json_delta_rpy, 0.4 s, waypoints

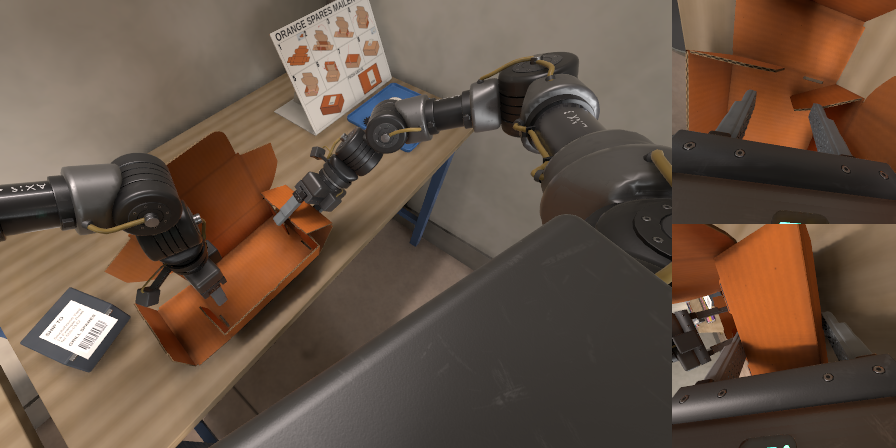R 518 -184 100, 10 74 -67, 15 -67 -72, 85. L 470 31 85, 4 2 -100, 96 27 4, 64. Base. Camera 107 -40 686, 49 -30 -82, -53 -85 0

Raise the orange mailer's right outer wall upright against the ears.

{"right": {"position": {"x": 4.0, "y": -0.8, "z": -10.7}, "rotation": {"roll": -0.4, "pitch": -0.3, "yaw": 0.5}, "grip": 0.57}, "left": {"position": {"x": 0.4, "y": 0.3, "z": -12.4}, "rotation": {"roll": -1.1, "pitch": 1.6, "yaw": -0.3}}}
